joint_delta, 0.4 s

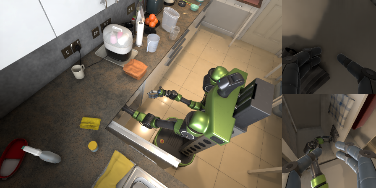R joints -14 -23 128 103 -18 82, 499 -41 720, 78 50 -37, -32 -20 -93, 28, tips 0 -23 145, 12 21 147, -12 22 146. L joints 1 40 52 153 46 32, 795 284 554, 17 13 -98, 90 38 20, 33, tips 0 26 145, 12 -24 146, -12 -25 147. Torso joints 306. Base. Camera 251 693 1903, 23 -49 -84, -84 -54 9

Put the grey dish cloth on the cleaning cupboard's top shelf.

Rt500500500i500501500m500500500 L496532441483476524499t500500500i500500500m500500500 B500500500
